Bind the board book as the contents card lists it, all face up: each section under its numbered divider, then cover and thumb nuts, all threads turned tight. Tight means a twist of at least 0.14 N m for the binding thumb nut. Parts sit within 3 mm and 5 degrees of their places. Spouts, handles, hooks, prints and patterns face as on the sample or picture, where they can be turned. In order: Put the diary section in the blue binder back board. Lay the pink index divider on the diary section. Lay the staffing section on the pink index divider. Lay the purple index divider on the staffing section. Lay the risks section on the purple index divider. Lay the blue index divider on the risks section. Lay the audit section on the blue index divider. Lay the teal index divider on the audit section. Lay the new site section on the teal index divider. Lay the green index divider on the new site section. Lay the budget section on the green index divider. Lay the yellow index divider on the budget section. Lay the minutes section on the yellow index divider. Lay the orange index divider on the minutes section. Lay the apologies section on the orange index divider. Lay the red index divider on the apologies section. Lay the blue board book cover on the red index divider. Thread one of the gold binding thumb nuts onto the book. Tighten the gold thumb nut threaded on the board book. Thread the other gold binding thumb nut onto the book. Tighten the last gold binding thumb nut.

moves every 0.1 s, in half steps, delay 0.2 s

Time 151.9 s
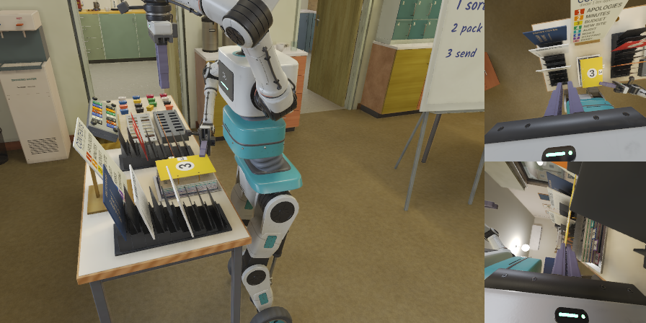C529 R461662552501501400499600501002e465604668 L444569485500600500466500594013e501519439

R500510500
R500510500504500500500
R500508500508500503500
R500504500511500505500
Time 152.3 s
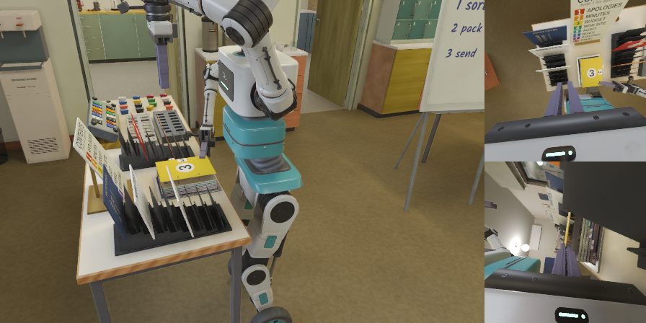C529 R461664552501502400499600502002e465605667 L444569485500600500466500594013e501519439

R500504500515500506500
R500506500515500506500
R500504500510500503500
R500502498506500503500
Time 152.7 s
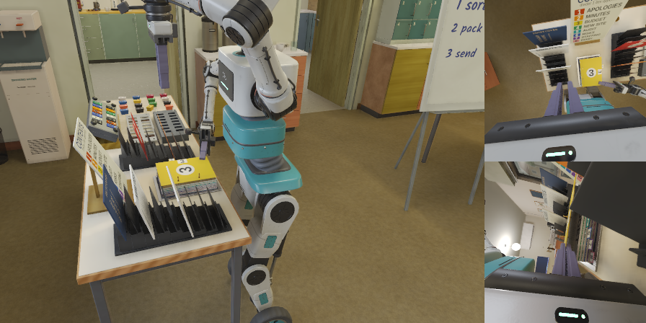C529 R461665551501512401495599511002e466602669 L444569485500600500466500594013e501519439

hold
R500500500
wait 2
R500500500500500500517
hold
